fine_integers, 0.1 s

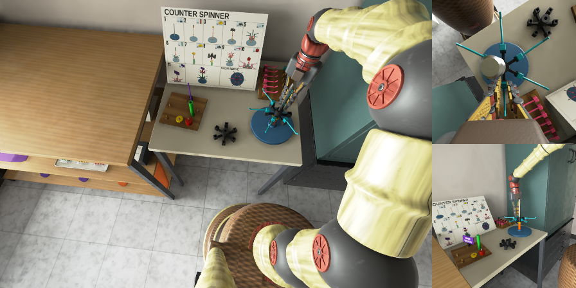R 551 58 120, -16 4 -99, 35 94 -1, 13. Base. Camera 36 207 734, 41 10 -91, 24 -97 0
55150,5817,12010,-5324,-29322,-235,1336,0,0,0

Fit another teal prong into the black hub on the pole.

55163,5778,12099,-5345,-29308,-255,2836,22,1,1
